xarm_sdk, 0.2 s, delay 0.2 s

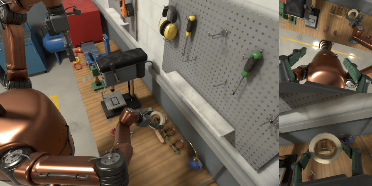R 705 -127 1317, 72 10 -69, 15 -99 0, 108. L 340 98 1783, 0 0 -100, 0 -100 0, 138. Camera 347 -674 2211, 29 65 -71, 91 -42 -1
right.set_servo_cartesian([705.4, -126.9, 1317.4, 179.8, -46.5, 8.5])
right.set_gripper_position(666)
left.set_servo_cartesian([340.1, 97.9, 1782.6, 179.9, 0.0, 0.1])
left.set_gripper_position(850)

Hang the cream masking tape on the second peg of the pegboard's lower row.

right.set_servo_cartesian([742.0, -98.4, 1424.5, 179.9, -61.5, 5.6])
right.set_gripper_position(585)
left.set_servo_cartesian([340.4, 98.1, 1782.4, 180.0, 0.0, 0.1])
